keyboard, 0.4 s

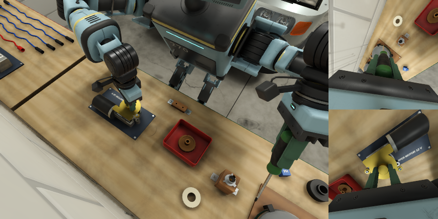R -107 555 368, -2 100 -1, -59 0 81, 28. L 246 352 116, -8 88 -47, 25 48 84, 29. Base. Camera 1494, 3 85 53, 100 -3 0

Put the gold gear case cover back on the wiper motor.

R> d1 f10 s2 x28 L> x29
